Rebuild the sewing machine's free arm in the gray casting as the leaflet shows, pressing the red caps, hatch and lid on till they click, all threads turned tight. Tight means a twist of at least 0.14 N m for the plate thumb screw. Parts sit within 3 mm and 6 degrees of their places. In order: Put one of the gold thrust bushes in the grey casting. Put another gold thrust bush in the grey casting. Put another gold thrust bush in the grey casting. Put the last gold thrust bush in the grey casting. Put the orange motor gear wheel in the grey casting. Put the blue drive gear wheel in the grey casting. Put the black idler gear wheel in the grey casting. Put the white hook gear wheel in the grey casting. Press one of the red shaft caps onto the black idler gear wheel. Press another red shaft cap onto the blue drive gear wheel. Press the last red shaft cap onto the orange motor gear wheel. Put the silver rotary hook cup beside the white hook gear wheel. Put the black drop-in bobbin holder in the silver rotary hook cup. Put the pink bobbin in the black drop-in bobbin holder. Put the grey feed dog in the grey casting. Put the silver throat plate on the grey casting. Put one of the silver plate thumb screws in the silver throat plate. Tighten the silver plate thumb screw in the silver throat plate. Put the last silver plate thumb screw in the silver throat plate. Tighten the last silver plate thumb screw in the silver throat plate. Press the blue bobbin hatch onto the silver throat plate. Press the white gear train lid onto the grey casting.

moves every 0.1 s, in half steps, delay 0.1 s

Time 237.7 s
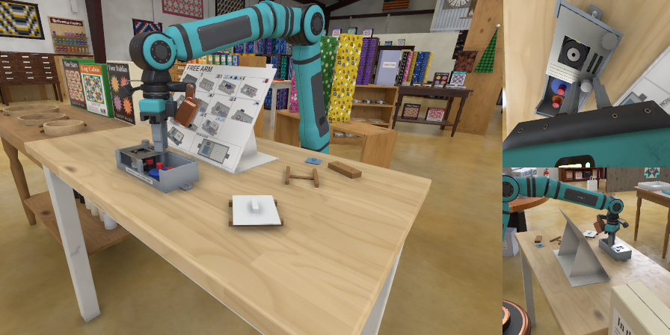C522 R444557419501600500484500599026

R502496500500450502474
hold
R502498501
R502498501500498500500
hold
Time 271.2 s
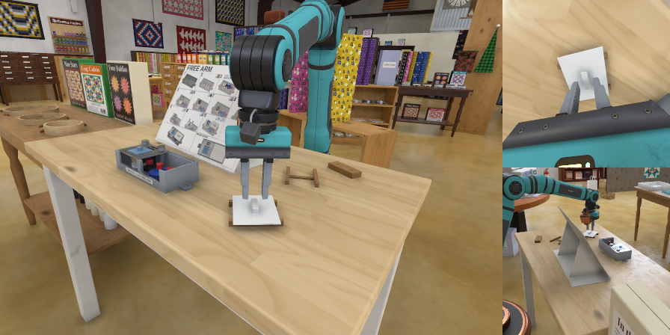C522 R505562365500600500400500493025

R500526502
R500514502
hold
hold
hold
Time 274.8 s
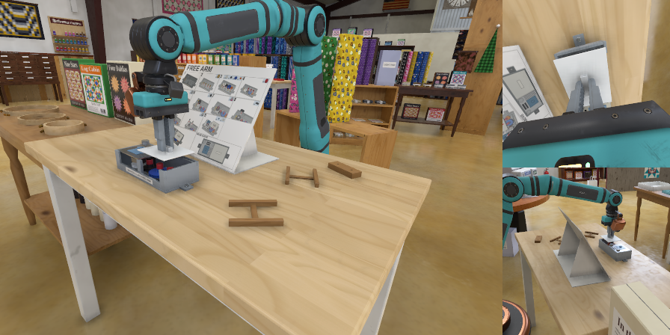C522 R452551403500600500437500423011

hold
hold
hold
R501504502
R500514500
R500522500
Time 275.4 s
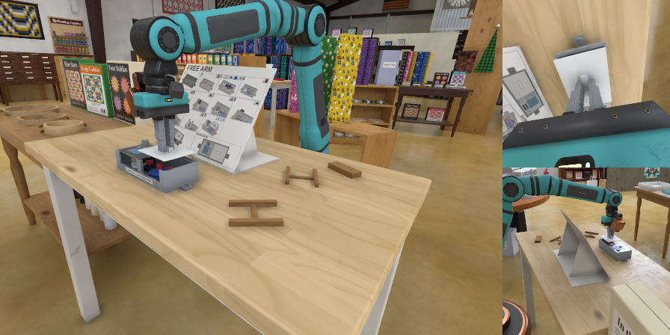C522 R452552403500600500437500423011

R500524500
R501524502
R503520503
hold
R503506500
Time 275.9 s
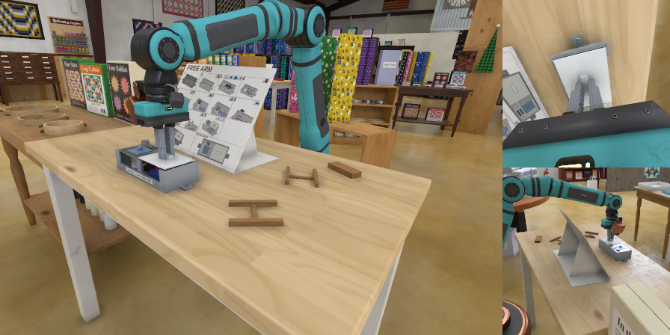C522 R452557403500600500437500423011

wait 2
R503504500
R503508500
R503514500
R503518500
hold
R503516500
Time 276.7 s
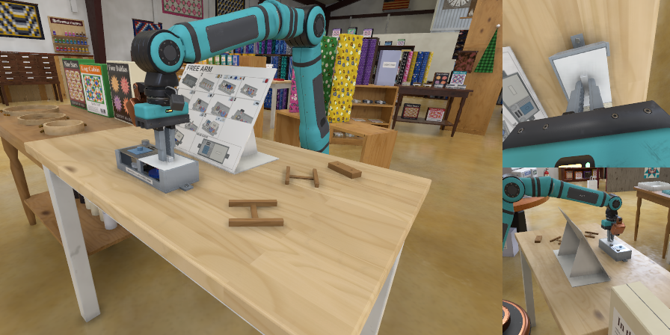C522 R452557402500600500437500423011

hold
hold
R503504500
R503494500
R503492500
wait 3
R503492500500500500510
R503492500500500500508
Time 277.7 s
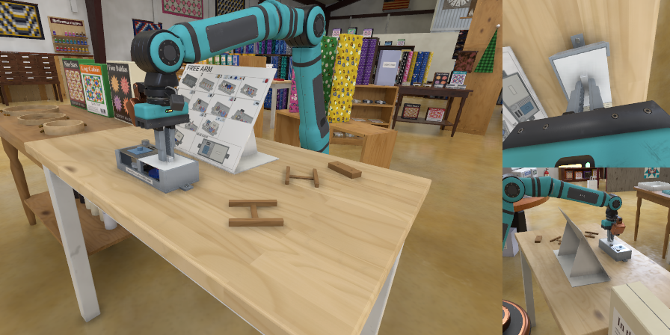C522 R452557402500600500437500423011

hold
hold
hold
hold
R501482502
R501462502
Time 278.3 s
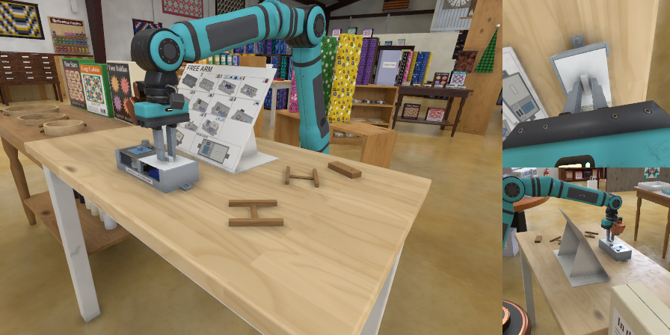C522 R452557402500600500437500423019

R501430502
R501402502
R501382502
R501376502500500500540
R503392500500500500540
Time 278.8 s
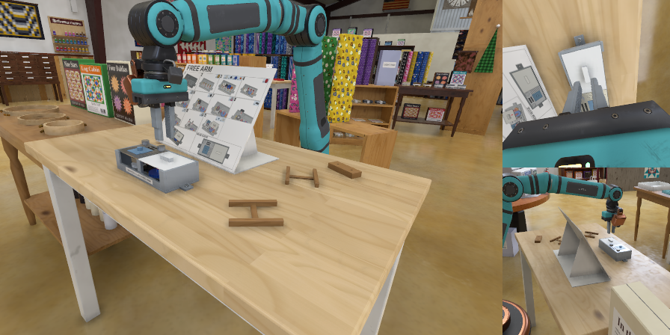C522 R452542402500600500437500423019

R503414500500500500531
R503446500
hold
hold
hold
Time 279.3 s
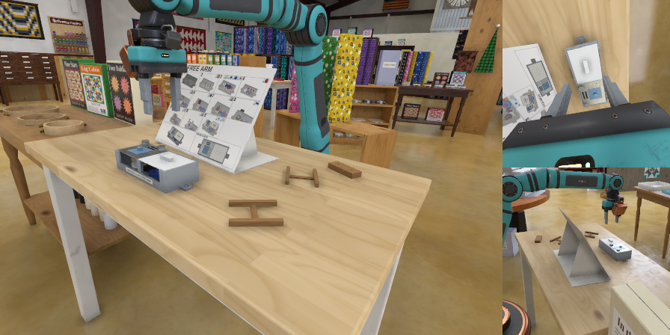C522 R452529402500600500437500423059

hold
hold
hold
hold
hold
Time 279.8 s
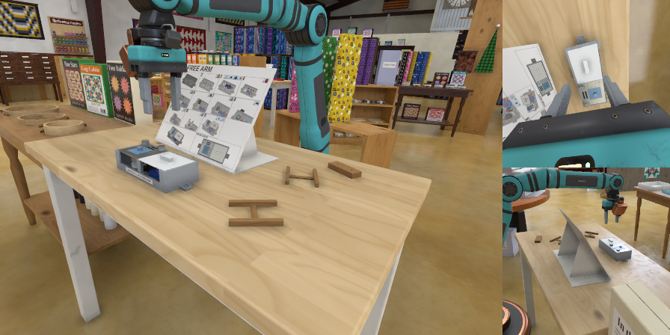C522 R452529402500600500437500423060

hold
hold
hold
hold
hold
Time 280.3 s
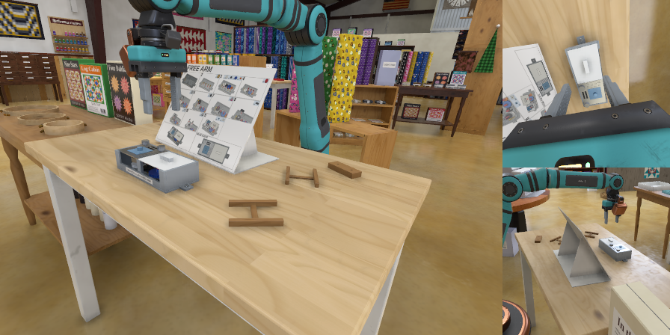C522 R452529402500600500437500423060

done
